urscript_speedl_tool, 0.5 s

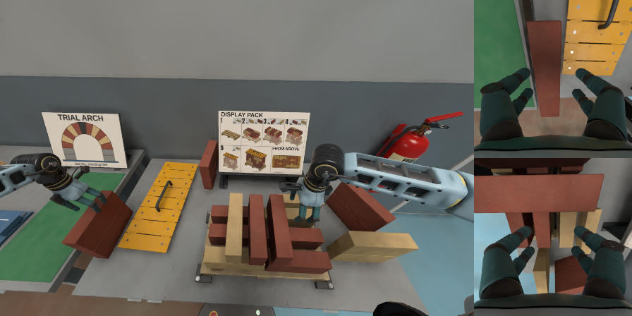R 211 488 253, 0 100 0, 5 0 100, 62, tips 19 -39 131, 19 39 131, -19 39 131, -19 -39 131. L -552 546 295, 0 100 0, 100 0 -7, 66, tips 19 41 131, 19 -41 131, -19 -41 131, -19 41 131. Base. Camera 779, 0 71 71, 100 0 0

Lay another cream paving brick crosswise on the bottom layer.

speedl(in_tool([-0.050, 0.082, 0.079, 0.01, 0.02, -0.02]), a=5) # right
rq_move(104) # right
set_thumb([-0.001, -0.003, 0.000]) # right
set_index([0.000, 0.000, 0.000]) # right
set_middle([0.000, 0.002, 0.000]) # right
set_ring([0.000, -0.005, 0.000]) # right
speedl(in_tool([-0.038, -0.018, 0.016, 0.00, 0.00, -0.05]), a=5) # left
rq_move(105) # left
set_thumb([0.000, 0.000, 0.000]) # left
set_index([0.000, 0.000, 0.000]) # left
set_middle([0.000, 0.000, 0.000]) # left
set_ring([0.000, 0.000, 0.000]) # left
set_base([0.000, 0.000, 0.000])
